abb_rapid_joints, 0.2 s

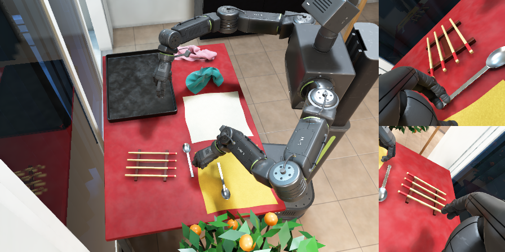R joints 87 15 -80 60 102 -64 -32, 621 17 216, 0 0 -100, 29 96 0, 81, tips 13 -11 103, 20 89 104, 5 90 105, -8 34 55, -18 32 50. L joints 87 69 -117 128 29 -65 95, 448 276 56, 0 0 -100, -97 -26 0, 24, tips 13 -21 105, 20 -58 105, 6 -58 105, -9 -34 55, -18 -33 50. Torso joints 676. Base. Camera 472 901 1161, 3 -59 -81, -100 -6 1
T_ROB_R: MoveAbsJ [87.1,14.9,-80.2,59.8,101.7,-64.2,-32.0], vmax, fine, tool0;
T_ROB_R: g_MoveTo 80.6;
T_ROB_R: Set_thumb [12.7,-10.6,103.2];
T_ROB_R: Set_index [19.7,89.0,104.3];
T_ROB_R: Set_middle [5.3,89.7,105.3];
T_ROB_R: Set_ring [-8.5,34.1,55.5];
T_ROB_R: Set_little [-18.3,32.5,50.2];
T_ROB_L: MoveAbsJ [86.8,68.6,-117.1,127.6,28.8,-65.4,95.4], vmax, fine, tool0;
T_ROB_L: g_MoveTo 23.8;
T_ROB_L: Set_thumb [12.8,-21.4,104.8];
T_ROB_L: Set_index [20.0,-57.6,105.3];
T_ROB_L: Set_middle [5.6,-58.0,105.4];
T_ROB_L: Set_ring [-8.5,-33.8,55.2];
T_ROB_L: Set_little [-18.3,-32.9,49.9];
Set_torso [676.4];
Set_base [0.0,0.0,0.0];

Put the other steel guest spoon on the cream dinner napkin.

T_ROB_R: Set_thumb [12.5,-10.3,103.3];
T_ROB_R: Set_index [19.7,89.1,104.2];
T_ROB_R: Set_ring [-8.5,34.2,55.5];
T_ROB_R: Set_little [-18.0,32.4,50.5];
T_ROB_L: MoveAbsJ [85.6,60.2,-114.8,120.6,31.2,-65.4,96.6], vmax, fine, tool0;
T_ROB_L: g_MoveTo 23.9;
T_ROB_L: Set_thumb [12.0,-21.3,104.8];
T_ROB_L: Set_index [20.0,-57.7,105.3];
T_ROB_L: Set_little [-18.1,-32.9,50.0];
